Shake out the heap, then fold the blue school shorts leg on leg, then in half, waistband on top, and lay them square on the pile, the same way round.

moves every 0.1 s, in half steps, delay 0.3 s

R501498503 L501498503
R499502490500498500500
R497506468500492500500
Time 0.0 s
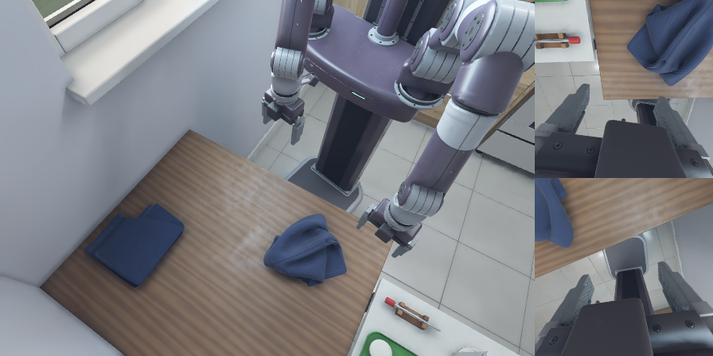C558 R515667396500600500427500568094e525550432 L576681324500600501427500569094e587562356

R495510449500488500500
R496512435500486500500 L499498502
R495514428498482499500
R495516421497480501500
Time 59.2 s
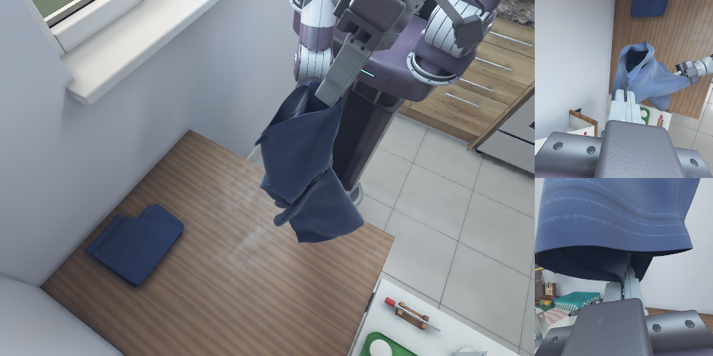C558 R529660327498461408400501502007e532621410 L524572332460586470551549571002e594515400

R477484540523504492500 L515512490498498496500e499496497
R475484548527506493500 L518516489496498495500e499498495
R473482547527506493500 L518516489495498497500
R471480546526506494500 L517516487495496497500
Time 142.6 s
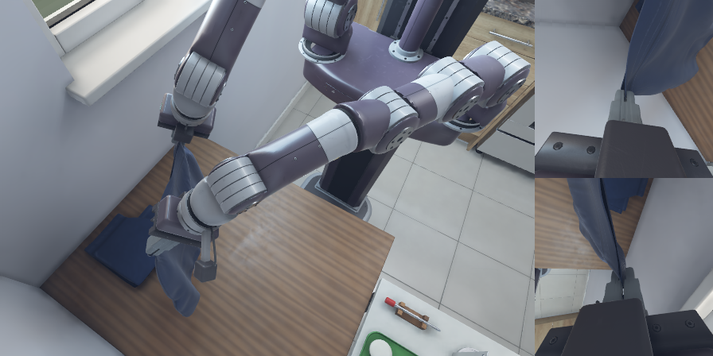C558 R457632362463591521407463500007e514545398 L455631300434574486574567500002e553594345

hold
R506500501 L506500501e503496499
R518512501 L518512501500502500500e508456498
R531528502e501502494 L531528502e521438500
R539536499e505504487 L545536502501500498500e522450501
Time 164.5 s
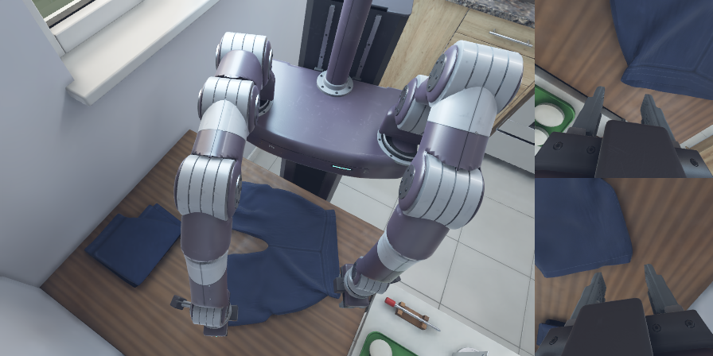C558 R479719281500600504498504400058e483601314 L559719298500600503502497600054e563593309

R504522498 L494522506
L498506503500500500497
L500498500500500500497
R501498503
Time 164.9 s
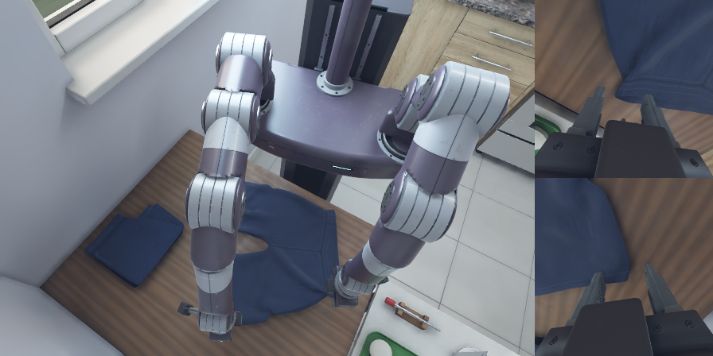C558 R481728280500600504498504400058e485611314 L557728300500600504502496600054e561602309

hold
hold
R502504501 L501504503
R502510501 L501510503
R501514503 L499514502
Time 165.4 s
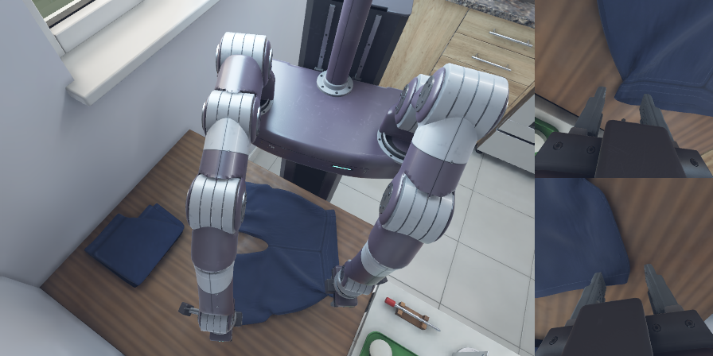C558 R481728280500600504498504400058e485611314 L557728300500600504502496600051e561602309

R501516503 L499518502
R501520503 L499518502
R502518501 L500518504
R502516501 L499516502
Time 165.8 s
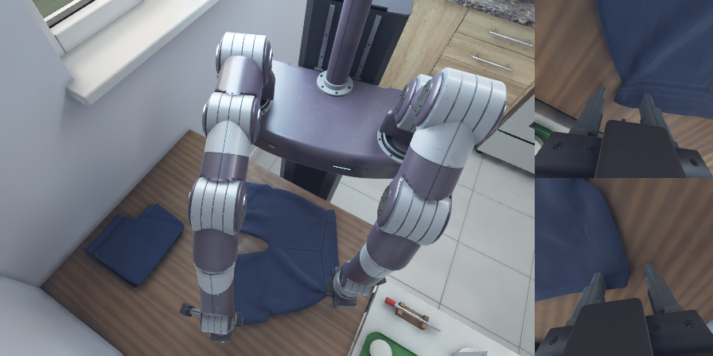C558 R481731279500600504498504400058e485613314 L557731300500600504502496600051e561604309

R502512501 L501514503
R501506503
hold
R501504503
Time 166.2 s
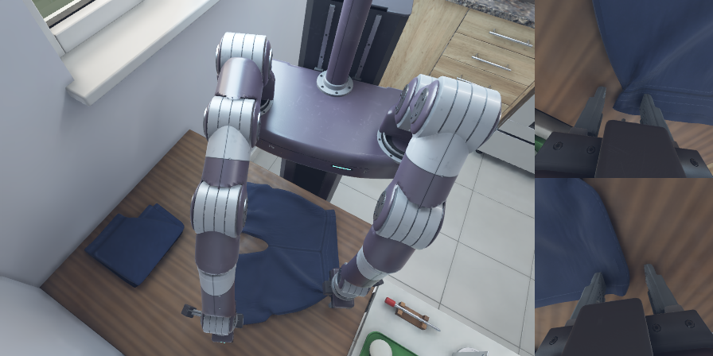C558 R481735279500600504498504400057e485618314 L557735300500600504502496600051e561609308

hold
R500504504500500500492 L501502503500500500495
R500504507 L500502504
R502504513500500500487 L500502509497500501494
R501504514 L500502512
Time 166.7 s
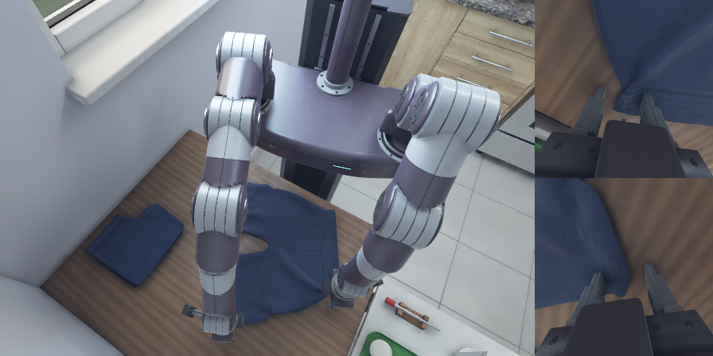C558 R481735279500600503498503400057e485619314 L557735300500600504502496600047e561609308

R500504516500500500494 L500502512500500500495
R500504516 L502502513
R501504514500500500493 L502504513500500500494
R501504514 L502504513
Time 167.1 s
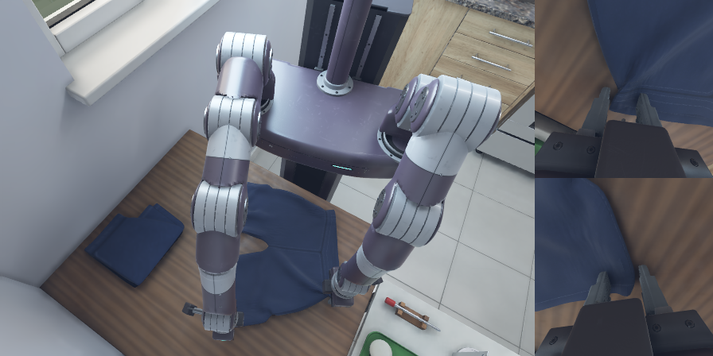C558 R481735281500600503498503400037e485617314 L557735301500600504502496600035e561609310

R499504513500498500494 L500504512498500499494
R499504513 L500504512
R500504512500500500494 L501504510500500500494
R500504512 L501504510
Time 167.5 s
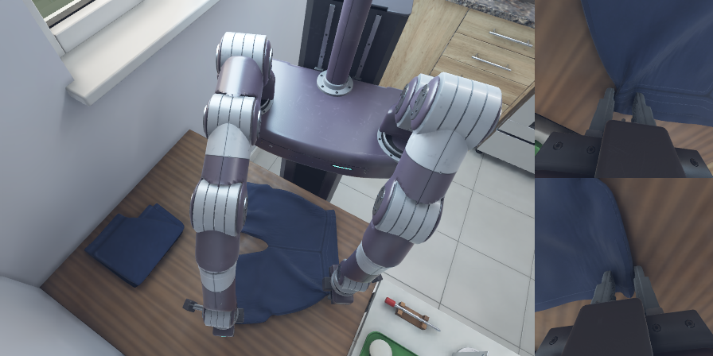C558 R481735282500600503497503400030e485616314 L557735303500600504502496600028e561609311

R500506512500500500493 L502504508500500500494
R500506512 L501504510
R500506509500500500497 L500504507500500500497
R500506512 L500504509
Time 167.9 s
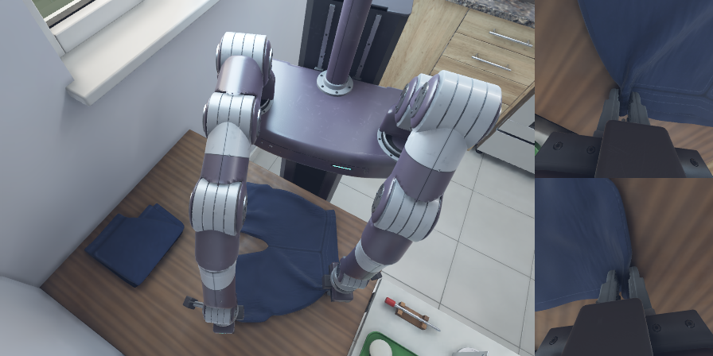C558 R481735284500600503498503400011e485615314 L557735304500600504502496600011e561608312

R500506509500500500495 L500504507
R500504509 L500504507
R500504509 L500504507
hold
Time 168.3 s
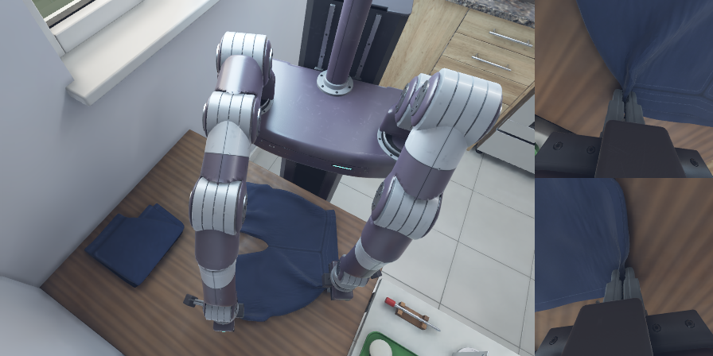C558 R481735285500600503498503400006e485615314 L557735305500600503502497600007e561609312

hold
hold
R500490507500500500500 L502494508498500499500
R501474510498500499500 L502484508496500500500
R500462509496500500500 L500478504
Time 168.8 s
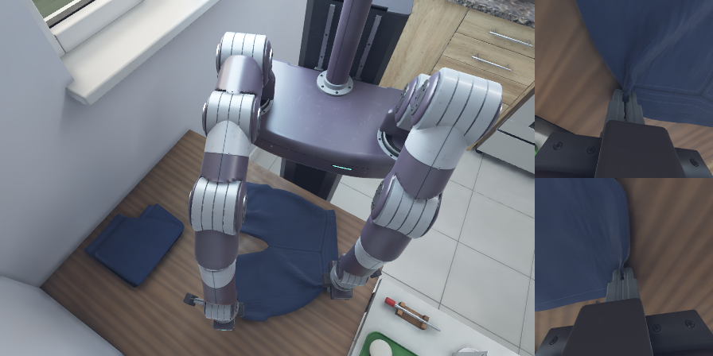C558 R481735286500600503498503400003e485614314 L557735305500600503502497600007e560608313

R500458509 L500474507497500501500
R500458512497500501500 L500474507497500501500
R500458512 L500476507
R500454516 L501476510
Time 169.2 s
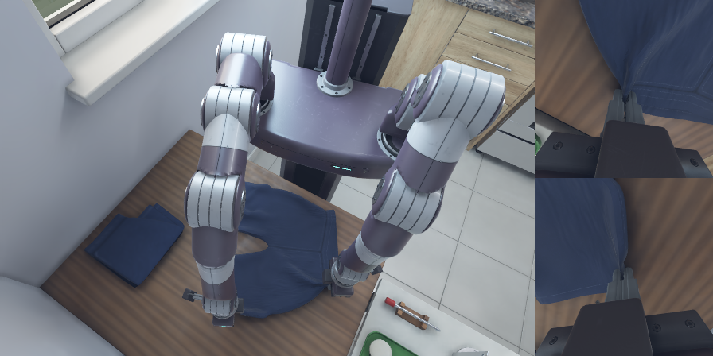C558 R481729287500600501498501400003e484609314 L557732306500600501502499600007e560606314

R501450523 L501476514
R502446533 L501474514
R503442539 L501474519
R502444545 L501474522
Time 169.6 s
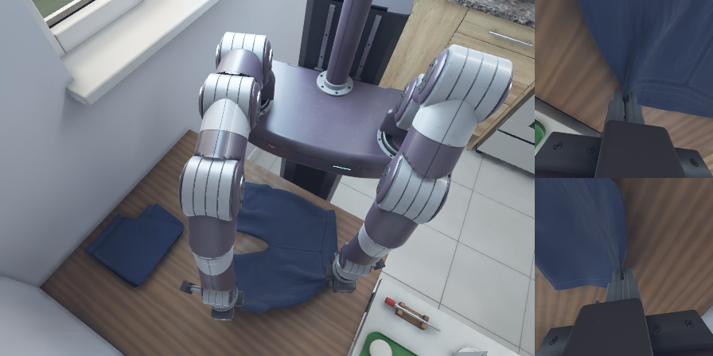C558 R481720290500600500498500400003e484599314 L557726308500600500502500600007e561601316

R502446549 L503474523
R502452549 L501476522
R502458549 L501480523
R502466549 L501484523
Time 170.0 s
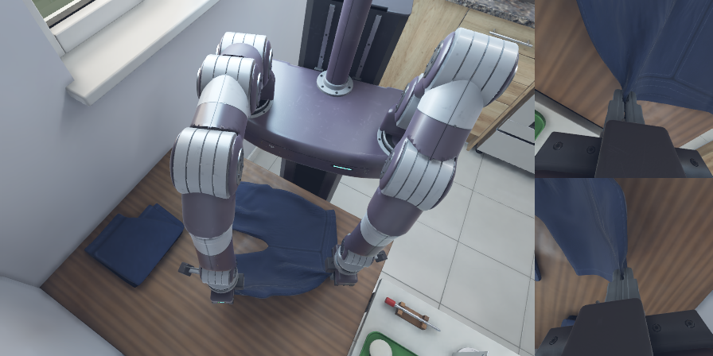C558 R481708298500600499498499400003e484585317 L557721311500600500502500600007e561595319

R503470550 L503484523
R502472549 L501484522
R502474549 L502486524
R502476552 L502486524500502500500
